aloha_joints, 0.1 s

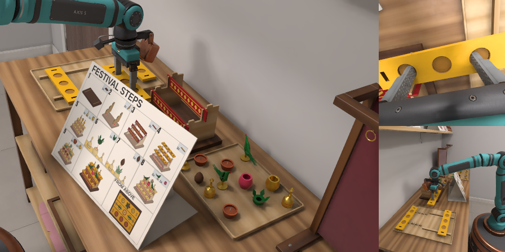R joints -37 11 96 0 73 15, 620 422 872, -1 0 -100, -37 93 0, 97. Base. Camera 520 -745 1543, 23 78 -59, 97 -21 10
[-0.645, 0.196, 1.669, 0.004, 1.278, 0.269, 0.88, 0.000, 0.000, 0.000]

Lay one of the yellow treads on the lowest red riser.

[-0.552, 0.178, 1.668, 0.000, 1.299, 0.190, 0.80, 0.000, 0.000, 0.000]
